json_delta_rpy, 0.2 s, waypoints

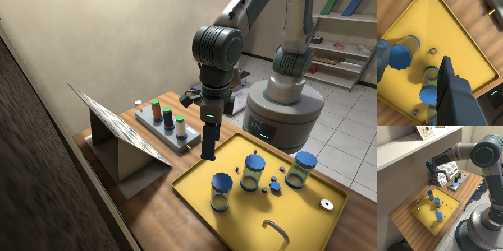R 573 69 208, -2 -1 -100, -82 -57 2, 67. Base. Camera 857 328 569, -47 -61 -64, -77 63 -4

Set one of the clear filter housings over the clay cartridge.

{"arm": {"position": {"x": 11.4, "y": 44.1, "z": -22.3}, "rotation": {"roll": 0.4, "pitch": -0.9, "yaw": -3.2}}, "base": {"forward": 0.5, "left": 0.7, "turn_left": 0.0}}
